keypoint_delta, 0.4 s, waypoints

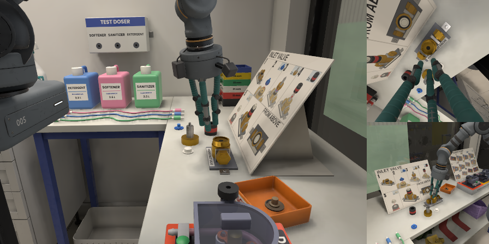R 62 217 642, 12 98 16, -14 18 -97, 27. Camera 311, -1 32 95, 100 2 0

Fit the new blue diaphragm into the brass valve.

R460502648462511477493500476
